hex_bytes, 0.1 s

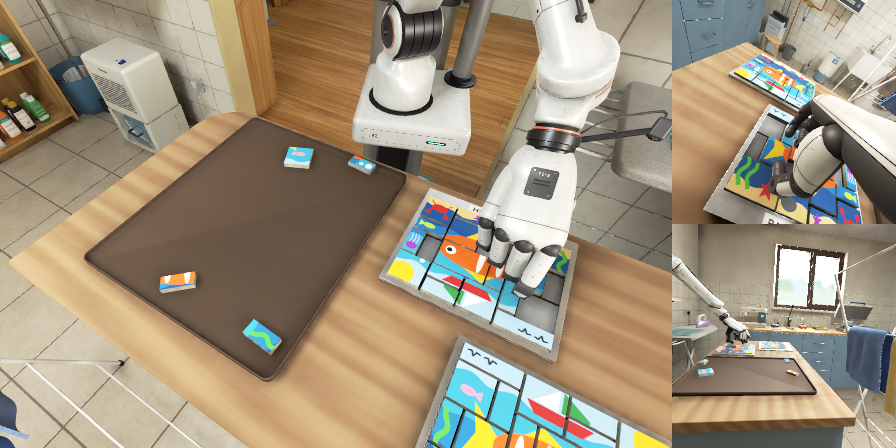R 302 495 302, 15 98 -9, -51 0 -86, 31, tips 23 30 157, 23 103 159, 9 62 105, -14 57 93, -31 57 82. Base. Camera 526, 0 78 63, 100 0 0

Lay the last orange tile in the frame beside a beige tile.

73A8847BA7F0802857C568008008008008008008008008008008008007FA7F1812800800800
